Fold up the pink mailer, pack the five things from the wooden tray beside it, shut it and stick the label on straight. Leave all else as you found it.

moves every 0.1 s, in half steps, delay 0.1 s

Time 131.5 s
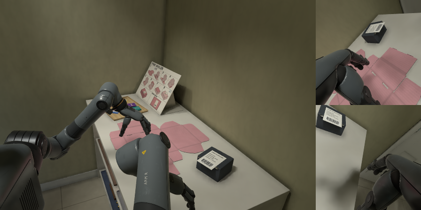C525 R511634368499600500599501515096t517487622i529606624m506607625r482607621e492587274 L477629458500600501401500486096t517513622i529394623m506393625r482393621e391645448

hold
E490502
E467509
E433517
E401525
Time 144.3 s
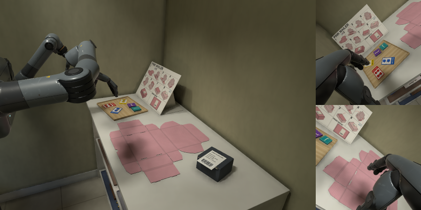C525 R433602499499600499591501542096t517487622i529606623m506607625r482607621e441555405 L375597576500600501409500458096t517513622i529394623m506393625r482393621e295613543

hold
R497500501501500503500
R489504504505502509500
R481508509510504518500e502508496
R469512515516506527500e502514495
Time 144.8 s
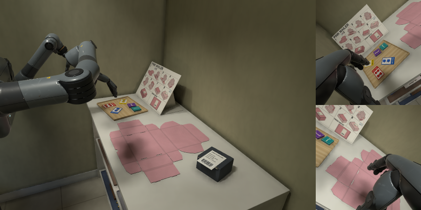C525 R430602501492600503591506541096t517487622i529606623m506607625r482607621e441556404 L375597576500600501409500458096t517513622i529394623m506393625r482393621e295613543

R458512521522510538500e504518486
R445508526528514550500e504524486
R439500529531520562500e505534485
R434486534534528575500e503534479
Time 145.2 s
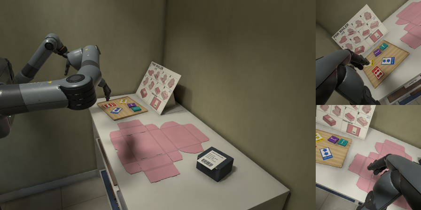C525 R417603507459588524588532534096t517487622i529606623m506607625r482607621e442561401 L375597576500600500409500458096t517513622i529394623m506393625r482393621e294613543

R435468537537536584500e504538476
R445448539536542595500e502548470
R464428541535550608500e501548470
R494410539532558620500e499550464
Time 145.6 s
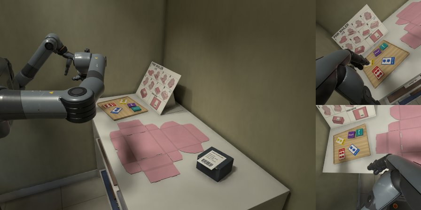C525 R404591517428534561557579524096t517487622i529606623m506607625r482607621e443570396 L375597576500600501409500458096t517513622i529394623m506393625r482393621e295613543

R531402534529562631500e495556467
R574400525525566639500e492554464
R618414511521568648500e489554460
R657440496519570653500e486558459
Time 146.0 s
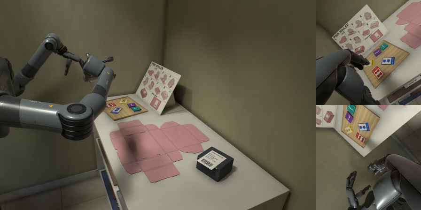C525 R420567524473462589473591530096t517487622i529606623m506607625r482607621e441581388 L375597576500600500409500458096t517513622i529394623m506393625r482393621e295613543

R689476475517570657500e481560459
R708518453520572660500e478558457
R710564432520572660500
R700606410522572655500
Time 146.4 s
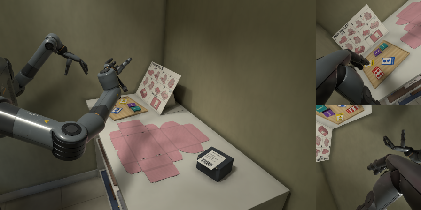C525 R467571515565479573428516568096t517487622i529606623m506607625r482607621e437592379 L375597576500600500409500458096t517513622i529394623m506393625r482393621e295613543

R690628395523578638500
R685626381521582615500e479540484
R675618368513584593500e483536499
R649620363505578581500e490524507
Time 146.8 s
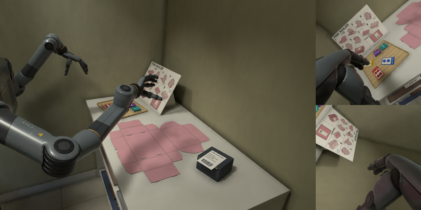C525 R509600489585546526492462592096t517487622i529606623m506607625r482607621e433600375 L375597576500600501409500458096t517513622i529394623m506393625r482393621e295613543

R611624366501572575500e493518510
R570624374498562572500e493518510
R536620387498554567500e493516510
R509610403498544563500e494514508
